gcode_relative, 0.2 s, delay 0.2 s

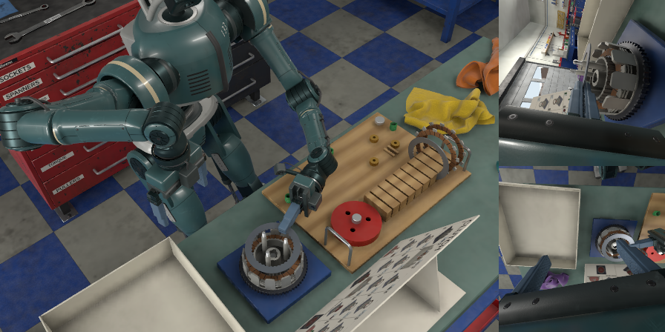R 360 -389 1187, 0 0 -100, 0 100 0, 110. L 482 -211 976, 9 -99 -14, -1 14 -99, 1. Base. Camera 902 -828 2032, -43 51 -74, 81 59 -6

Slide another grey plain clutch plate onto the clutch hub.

T2 G91 G1 X0.4 Y0.8 Z-2.4 A0.0 B0.0 C0.0 S8.2
